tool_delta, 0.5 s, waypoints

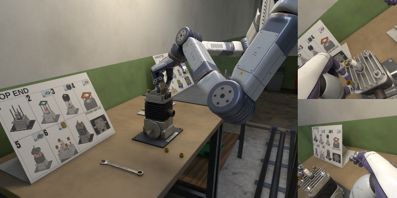R 101 217 1153, -15 57 -81, -98 0 19, 96, tips 15 -20 119, 21 114 120, 4 115 121, -13 115 117, -28 112 97. L 52 247 940, 0 100 0, 90 0 -43, 1, tips 15 -35 125, 16 -58 125, 7 -45 64, -10 -42 56, -22 -42 51. Base. Camera 469, 0 29 96, 100 0 0

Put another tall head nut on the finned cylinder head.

R500500500t501500500i500500499m500500500l500500500 L500500507500500500499t501487496i502513495m500500500r500500500l500500500 B500500500
